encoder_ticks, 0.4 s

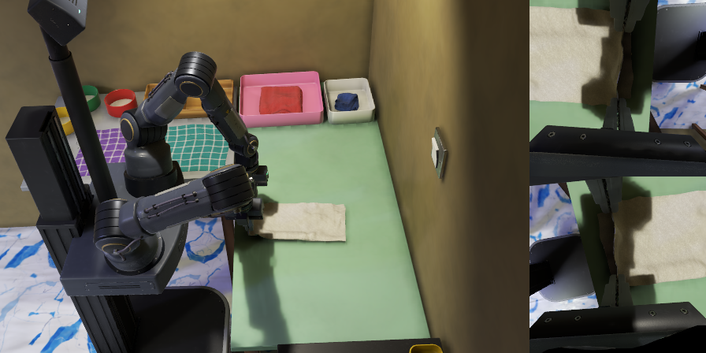R joints -3 60 32 117 -84 39 16, 361 25 42, 9 17 -98, 99 -9 7, 2. L joints -45 56 -46 125 -116 -21 36, 370 142 41, 6 -5 -100, -99 10 -7, 2. Torso joints 537. Base. Camera 498 -1175 1368, -5 73 -68, 100 1 -6
2017,2735,2413,3382,1089,2491,2226,2,1541,2685,1521,3470,725,1804,2452,2,537,0,0,2048

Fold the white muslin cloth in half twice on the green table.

1996,2770,2384,3377,1048,2486,2269,5,1602,2692,1590,3474,782,1866,2386,3,537,0,0,2048
